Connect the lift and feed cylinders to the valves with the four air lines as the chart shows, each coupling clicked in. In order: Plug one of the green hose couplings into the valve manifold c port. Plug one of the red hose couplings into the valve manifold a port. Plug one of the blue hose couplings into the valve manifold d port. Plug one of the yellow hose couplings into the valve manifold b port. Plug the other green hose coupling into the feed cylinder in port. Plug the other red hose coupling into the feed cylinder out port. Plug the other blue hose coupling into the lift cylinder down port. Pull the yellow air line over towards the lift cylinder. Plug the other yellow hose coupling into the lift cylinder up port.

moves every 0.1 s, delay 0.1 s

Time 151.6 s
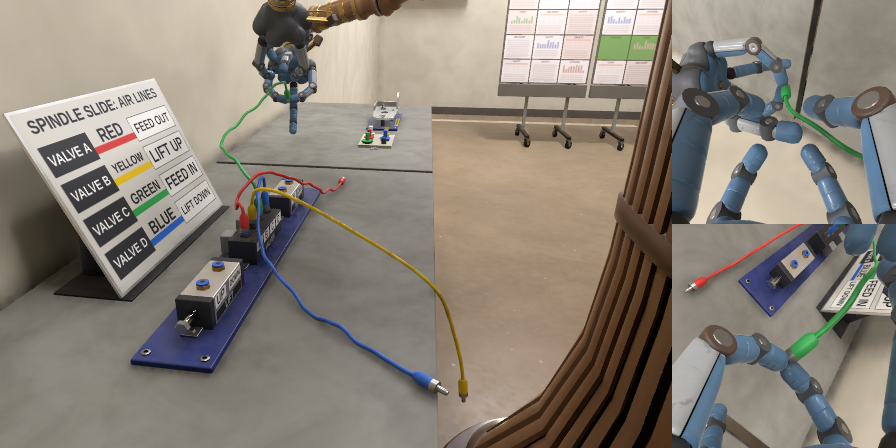C522 R468554597497564424400500504000t500492663i617500676m500509663r383500676e553477592 L469532581493576564568551447060t500540679i540500679m500460679r460500679e501477434

Rt500512490i492500503m500481484r508500503 L502518513501499501500
Rt500509492i495500502m500484487r505500502 L502511507
Ri499500500r501500500 L501505501
Ri503500499r497500499
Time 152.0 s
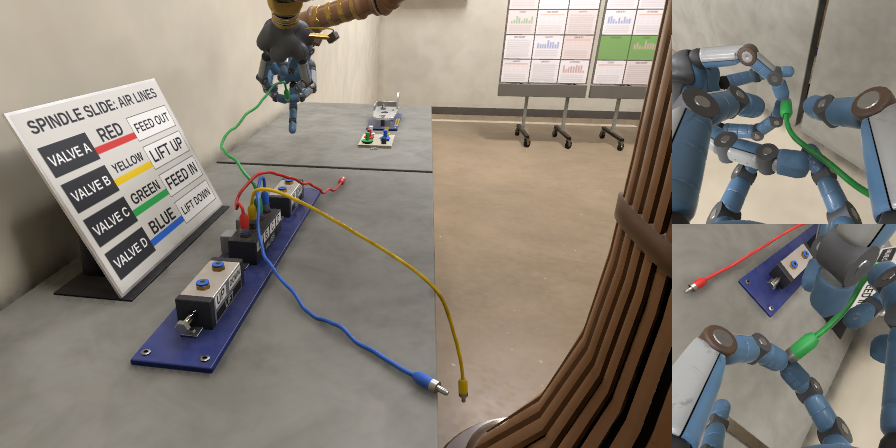C522 R468553597497565424400500504000t500491663i611500679m500509663r389500679e553477592 L469538585492576564568551448060t500540679i540500679m500460679r460500679e505479439

L501499498
hold
Ri502500499r498500499
hold
hold
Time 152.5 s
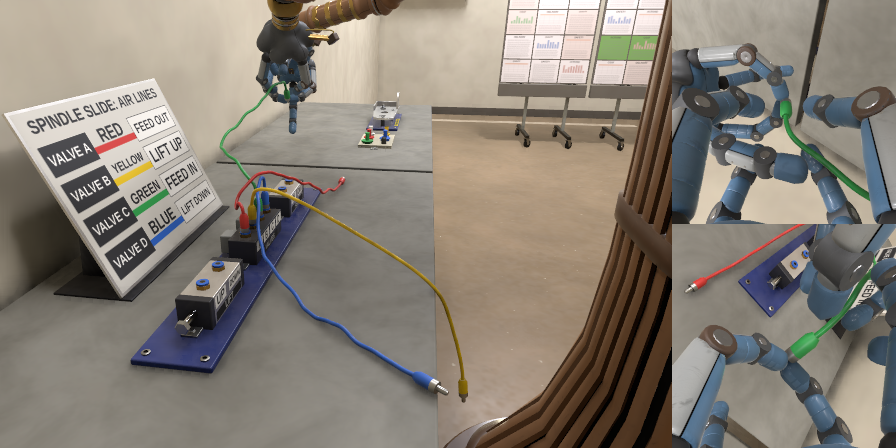C522 R468554597497565424400500504000t500491663i614500678m500509663r386500677e553477592 L469538585492576565568551448060t500540679i540500679m500460679r460500679e505479439

L501498498
hold
L502498498
L502498498
hold
Lt500498500i498500500m500501500r502500500
L501502501t500494500i495500500m500504500r505500500
L500506503r505500500
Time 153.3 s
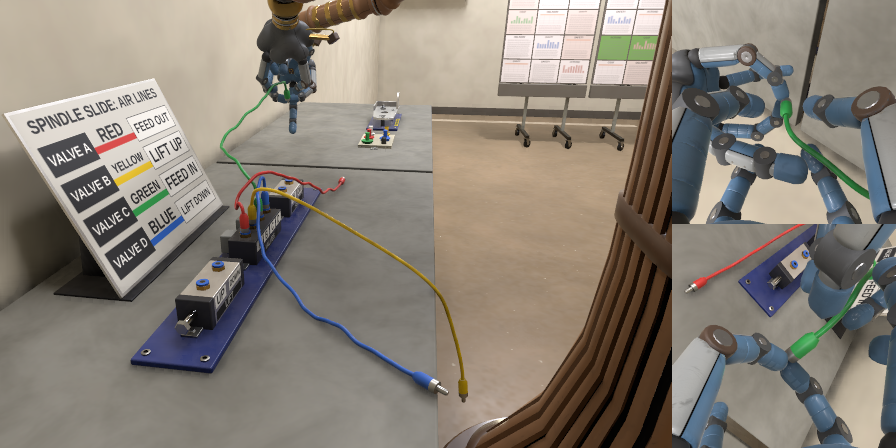C522 R468554597497565424400500504000t500491663i615500677m500509663r385500677e553477592 L469538585492576565568552448060t500540679i540500679m500460679r460500679e505479439

L500510506t500494500i495500500m500505500r506500500
L500513508t500494500i495500500m500505500r506500500
L501513508t500494500i495500500m500505500r506500500
L501510506500500500500t500494500i495500500m500505500r506500500
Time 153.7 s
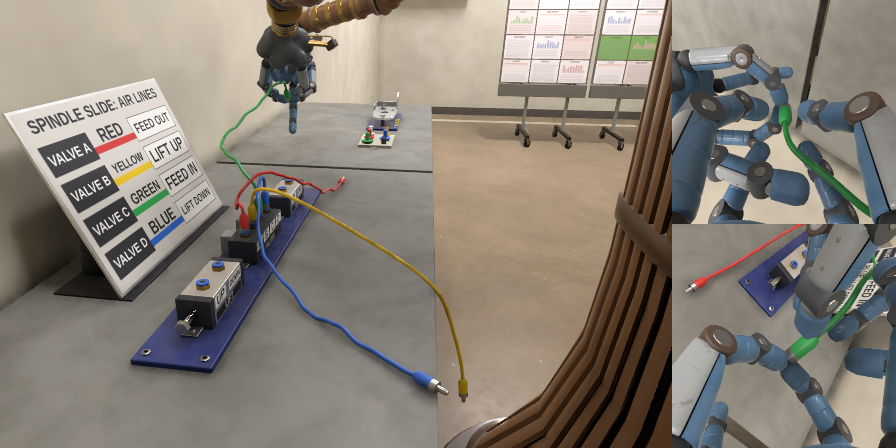C522 R468554597497565424400500504000t500491663i615500677m500509663r385500677e553477592 L468543589492576565568551448045t500531679i533500679m500466679r467500679e509479445

L502506505t500494500i494500500m500505500r506500500
L502504503t500494500i494500500m500505500r506500500
L502502501t500494500i494500500m500505500r506500500
Lt500494500i494500500m500505500r506500500
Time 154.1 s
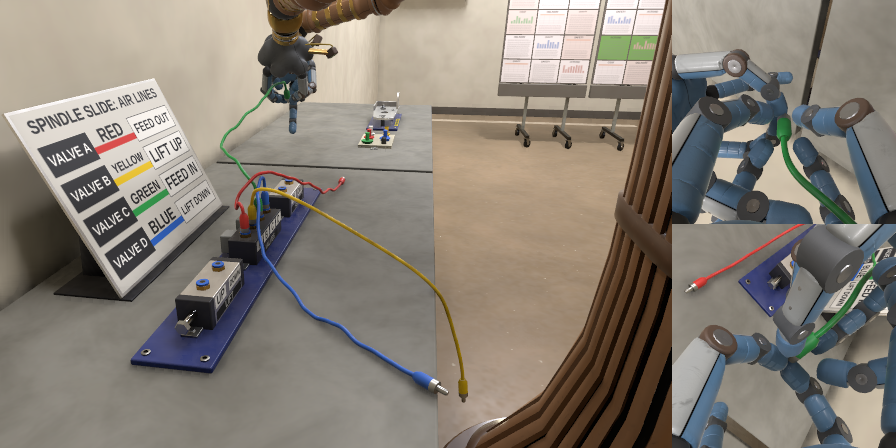C522 R468554597497565424400500504000t500491663i615500677m500509663r385500677e553477592 L468547592492576565568551448032t500523679i527500679m500472679r474500679e511479449

Lt500494500i494500500m500505500r506500500
Lt500494500i494500500m500505500r506500500
Lt500494499i494500499m500505500r507500499
Lt500494499i494500499m500505500r507500499
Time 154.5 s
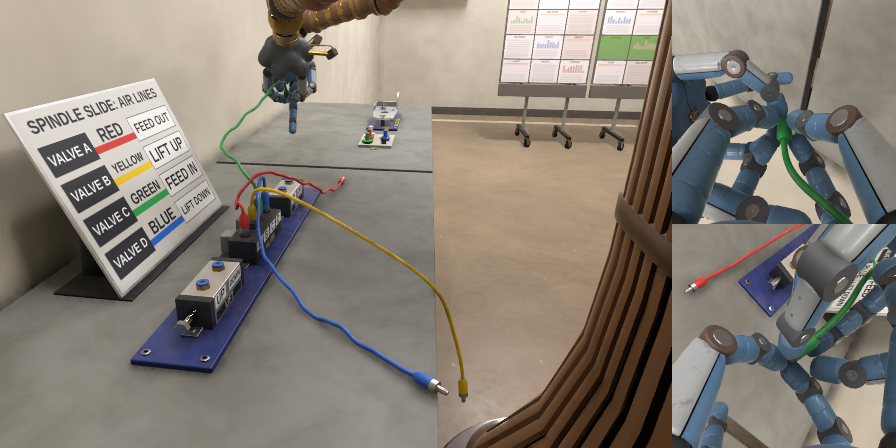C522 R468554597497565424400500504000t500491663i615500677m500509663r385500677e553477592 L468547592492576565568551448020t500516680i520500679m500477679r481500680e511479449

Lt500499499i494500499m500506499r506500499
Li495500500m500506500r503500500
Rt500510492i501500500 Li500499500m500505500r500500499
Lm500505500
